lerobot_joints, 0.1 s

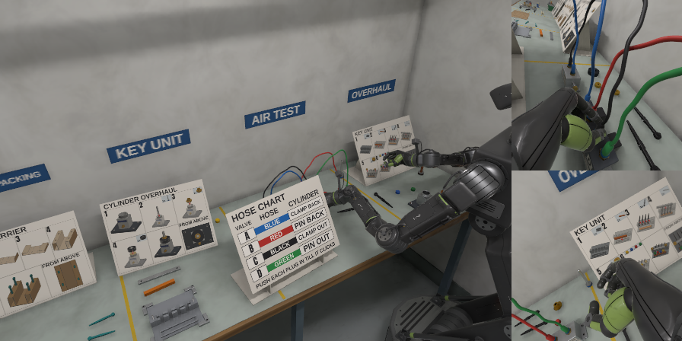R joints 42 27 -67 121 -12 -87 142, 516 -37 204, 65 57 -50, 65 -76 -2, 12, tips 17 28 107, 17 66 108, 6 44 74, -10 40 66, -21 39 60. L joints 29 32 -36 83 -13 -60 134, 645 316 78, 76 -22 -62, -27 -96 0, 0, tips 15 -35 124, 16 -56 126, 7 -44 64, -10 -42 57, -21 -41 51. Torso joints 472. Base. Camera -249 1278 1055, 69 -50 -52, -61 -79 -5
{"right_j1.pos": 42.2, "right_j2.pos": 27.5, "right_j3.pos": -67.3, "right_j4.pos": 120.5, "right_j5.pos": -12.1, "right_j6.pos": -86.9, "right_j7.pos": 142.4, "right_grip.pos": 13, "right_thumb_x.pos": 17.4, "right_thumb_y.pos": 27.8, "right_thumb_z.pos": 106.6, "right_index_x.pos": 17.3, "right_index_y.pos": 66.3, "right_index_z.pos": 107.9, "right_middle_x.pos": 6.2, "right_middle_y.pos": 43.7, "right_middle_z.pos": 73.7, "right_ring_x.pos": -10.0, "right_ring_y.pos": 40.0, "right_ring_z.pos": 65.9, "right_little_x.pos": -21.2, "right_little_y.pos": 38.7, "right_little_z.pos": 60.0, "left_j1.pos": 28.8, "left_j2.pos": 31.6, "left_j3.pos": -36.0, "left_j4.pos": 83.1, "left_j5.pos": -13.4, "left_j6.pos": -59.8, "left_j7.pos": 133.5, "left_grip.pos": 0, "left_thumb_x.pos": 15.0, "left_thumb_y.pos": -35.3, "left_thumb_z.pos": 124.2, "left_index_x.pos": 16.2, "left_index_y.pos": -56.0, "left_index_z.pos": 125.5, "left_middle_x.pos": 6.6, "left_middle_y.pos": -44.4, "left_middle_z.pos": 63.7, "left_ring_x.pos": -10.0, "left_ring_y.pos": -41.6, "left_ring_z.pos": 56.8, "left_little_x.pos": -21.5, "left_little_y.pos": -40.7, "left_little_z.pos": 51.5, "t1.pos": 471.6, "forward.pos": 0.0, "left.pos": 0.0, "turn_left.pos": 0.0}

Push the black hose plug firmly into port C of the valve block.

{"right_j1.pos": 42.2, "right_j2.pos": 27.5, "right_j3.pos": -67.3, "right_j4.pos": 120.6, "right_j5.pos": -12.1, "right_j6.pos": -86.9, "right_j7.pos": 142.4, "right_grip.pos": 12, "right_thumb_x.pos": 17.7, "right_thumb_y.pos": 28.2, "right_thumb_z.pos": 106.6, "right_index_x.pos": 17.7, "right_index_y.pos": 66.1, "right_index_z.pos": 108.0, "right_middle_x.pos": 6.2, "right_middle_y.pos": 43.8, "right_middle_z.pos": 73.9, "right_ring_x.pos": -10.1, "right_ring_y.pos": 40.2, "right_ring_z.pos": 65.4, "right_little_x.pos": -20.9, "right_little_y.pos": 38.6, "right_little_z.pos": 60.1, "left_j1.pos": 28.7, "left_j2.pos": 31.6, "left_j3.pos": -36.0, "left_j4.pos": 83.0, "left_j5.pos": -13.5, "left_j6.pos": -59.7, "left_j7.pos": 133.6, "left_grip.pos": 0, "left_thumb_x.pos": 21.1, "left_thumb_y.pos": -75.8, "left_thumb_z.pos": 102.3, "left_index_x.pos": 24.2, "left_index_y.pos": -18.8, "left_index_z.pos": 101.6, "left_middle_x.pos": 6.6, "left_middle_y.pos": -44.8, "left_middle_z.pos": 62.9, "left_ring_x.pos": -10.6, "left_ring_y.pos": -42.1, "left_ring_z.pos": 56.5, "left_little_x.pos": -21.6, "left_little_y.pos": -41.9, "left_little_z.pos": 50.3, "t1.pos": 471.6, "forward.pos": 0.1, "left.pos": 0.0, "turn_left.pos": 0.0}
